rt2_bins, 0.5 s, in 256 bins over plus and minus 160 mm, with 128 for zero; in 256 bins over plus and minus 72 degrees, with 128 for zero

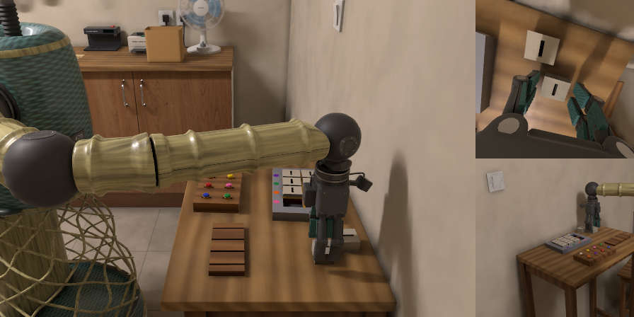R 930 -160 40, -1 0 -100, 33 -94 0, 62. Camera 1008 -863 571, -31 84 -45, 94 35 0

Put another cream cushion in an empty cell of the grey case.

0 128 128 128 128 128 128 166
